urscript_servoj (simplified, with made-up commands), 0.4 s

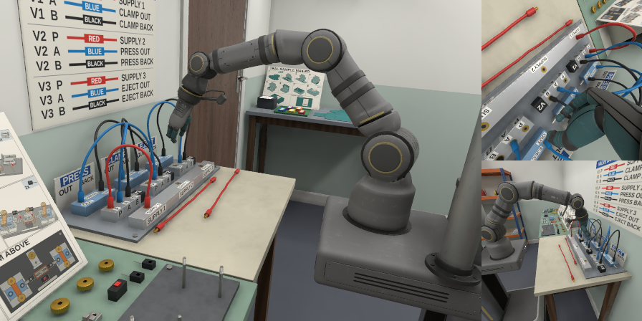R joints 16 35 8 72 6 51 -100, 608 -96 141, 31 -52 -79, 26 85 -46, 10, tips 13 24 105, 13 55 106, 6 37 62. Torso joints 483. Base. Camera 173 791 402, 25 -92 -31, -96 -29 7
servoj([0.2814, 0.6049, 0.1453, 1.2627, 0.1052, 0.8874, -1.7537])
rq_move(225)
set_thumb([0.013, 0.024, 0.105])
set_index([0.013, 0.055, 0.106])
set_middle([0.006, 0.037, 0.062])
set_torso([0.483])
set_base([0.000, 0.000, 0.0000])

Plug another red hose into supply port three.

servoj([0.2066, 0.6298, 0.1422, 1.1752, -0.1052, 1.2741, -1.9957])
rq_move(223)
set_thumb([0.013, 0.023, 0.104])
set_middle([0.006, 0.036, 0.062])
